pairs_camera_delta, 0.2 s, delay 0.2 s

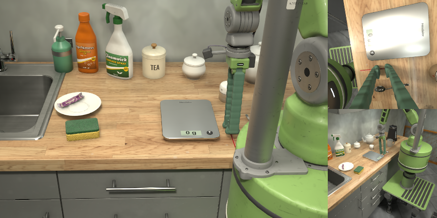R 203 48 1224, -2 91 41, -7 -41 91, 19. Camera 707, 2 -85 -53

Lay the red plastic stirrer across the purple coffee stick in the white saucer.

position x=+2 y=+23 z=-31 rotation rx=-0.8 ry=+0.0 rz=-0.1 grip=-1
